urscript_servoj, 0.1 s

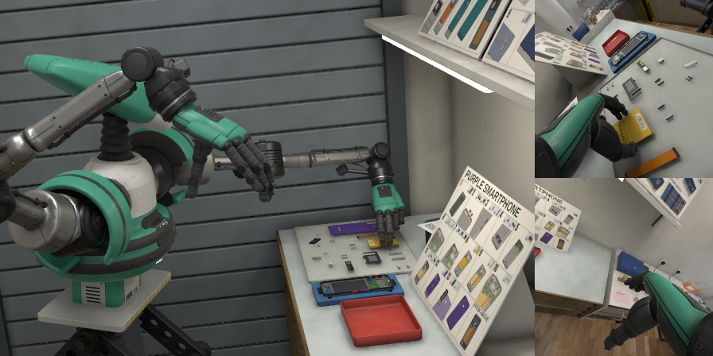R joints 20 118 20 94 -65 83 -167, 415 -413 1301, 0 0 -100, 100 0 0, 96, tips 15 -12 123, 21 106 124, 4 106 125, -13 107 122, -28 104 102. L joints 73 53 -53 23 103 -95 -106, 504 536 877, 0 0 -100, -30 95 0, 52, tips 15 -13 124, 24 -80 126, 6 -80 125, -10 -41 66, -22 -39 60. Torso joints 256. Base. Camera 797 -1554 1650, -26 93 -27, 96 25 -9
servoj([0.3493, 2.0522, 0.3562, 1.6409, -1.1356, 1.4549, -2.9144]) # right
rq_move(0) # right
set_thumb([0.015, -0.012, 0.123]) # right
set_index([0.021, 0.106, 0.124]) # right
set_middle([0.004, 0.106, 0.125]) # right
set_ring([-0.013, 0.107, 0.122]) # right
set_little([-0.028, 0.104, 0.102]) # right
servoj([1.2815, 0.9191, -0.9209, 0.3985, 1.8024, -1.6567, -1.8535]) # left
rq_move(117) # left
set_thumb([0.015, -0.013, 0.124]) # left
set_index([0.024, -0.080, 0.126]) # left
set_middle([0.006, -0.080, 0.125]) # left
set_ring([-0.010, -0.041, 0.066]) # left
set_little([-0.022, -0.039, 0.060]) # left
set_torso([0.256])
set_base([0.000, 0.000, 0.0000])

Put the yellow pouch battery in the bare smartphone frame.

servoj([0.3483, 2.0530, 0.3568, 1.6406, -1.1351, 1.4545, -2.9143]) # right
servoj([1.2789, 0.9215, -0.9200, 0.4015, 1.8033, -1.6564, -1.8532]) # left
rq_move(170) # left
set_thumb([0.015, -0.021, 0.123]) # left
set_index([0.024, -0.076, 0.125]) # left
set_middle([0.006, -0.076, 0.124]) # left
set_ring([-0.010, -0.041, 0.063]) # left
set_little([-0.021, -0.039, 0.057]) # left
